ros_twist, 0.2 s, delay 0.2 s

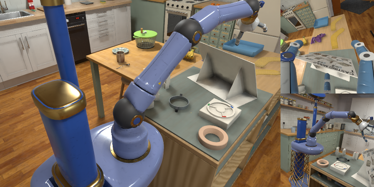R 810 -73 413, 80 19 -56, -26 -73 -63, 140, tips 0 -78 147, 67 39 147, -67 39 147. Base. Camera -309 -431 716, 59 60 -55, 71 -71 -1

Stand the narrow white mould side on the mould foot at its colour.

twist: {linear: {x: -0.094, y: 0.192, z: -0.127}, angular: {x: -0.97, y: 0.08, z: 0.68}}
gripper: {position: 0.109}
thumb: {thumb_x: 0.000, thumb_y: 0.019, thumb_z: 0.000}
index: {index_x: -0.029, index_y: -0.019, index_z: 0.000}
middle: {middle_x: 0.029, middle_y: -0.019, middle_z: 0.000}
cmd_vel: {linear: {x: 0.000, y: 0.000}, angular: {z: 0.00}}
